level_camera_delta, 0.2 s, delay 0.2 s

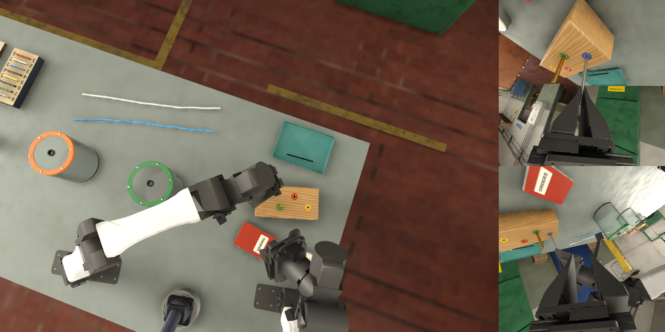R 44 782 -52, -52 65 55, -85 -35 -40, 29. L 47 868 98, 63 75 21, -43 11 89, 5. Camera 997, 0 98 19, 100 0 0

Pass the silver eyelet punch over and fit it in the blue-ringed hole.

R500500500500500500499 L500503493510500500495
